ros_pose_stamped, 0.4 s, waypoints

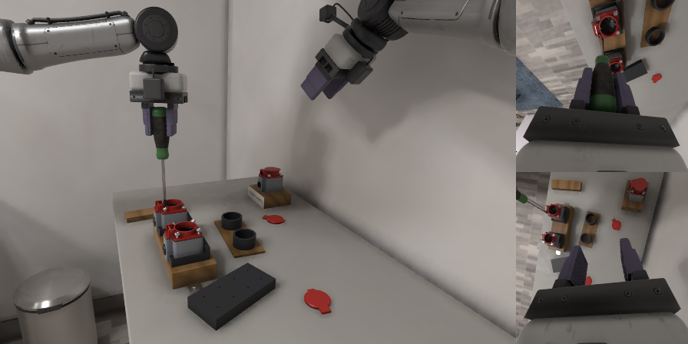R 294 -176 346, 29 60 -74, 91 -42 1, 50. L 170 103 258, -3 -1 -100, 35 -94 0, 29. Base. Camera -353 -271 372, 91 30 -30, 33 -94 4
right_pose: {position: {x: 0.2936, y: -0.1758, z: 0.3460}, orientation: {x: -0.787, y: -0.503, z: -0.303, w: 0.190}}
right_gripper: {position: 0.0498}
left_pose: {position: {x: 0.1701, y: 0.1031, z: 0.2584}, orientation: {x: 0.984, y: 0.178, z: -0.018, w: 0.004}}
left_gripper: {position: 0.0288}
base: {forward: 0.0000, left: 0.0000, turn_left: 0.000}

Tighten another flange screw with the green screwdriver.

right_pose: {position: {x: 0.2936, y: -0.1757, z: 0.3459}, orientation: {x: -0.787, y: -0.502, z: -0.303, w: 0.190}}
left_pose: {position: {x: 0.1711, y: 0.1016, z: 0.2587}, orientation: {x: 0.782, y: 0.623, z: -0.015, w: 0.014}}
left_gripper: {position: 0.0000}
base: {forward: -0.0001, left: -0.0002, turn_left: 0.000}
